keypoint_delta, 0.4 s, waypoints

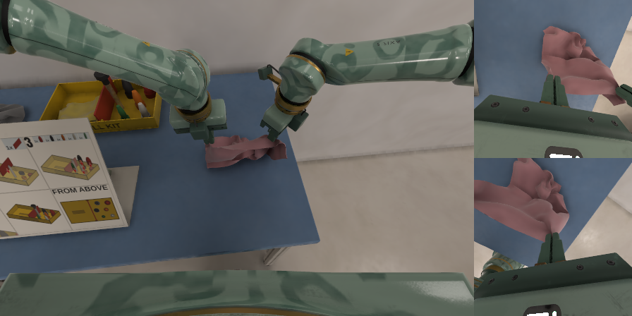R 93 429 345, -12 99 10, 65 0 76, 2. L -71 427 333, 9 98 17, 99 -10 5, 2. Base. Head 0 57. Camera 590, 0 84 54, 100 0 0

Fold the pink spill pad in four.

R509537461506501496500501489 L511536462502503490493503489 B500500500
